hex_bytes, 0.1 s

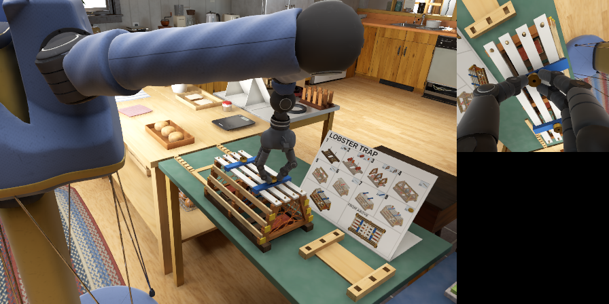R 160 594 1003, -3 100 1, -100 -3 -9, 16, tips 0 -20 176, 15 19 177, -15 18 177. Camera 1575, 1 45 89, 100 -1 0

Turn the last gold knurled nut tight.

7F880A80A8147EFA38FE0800800800800800800800800800
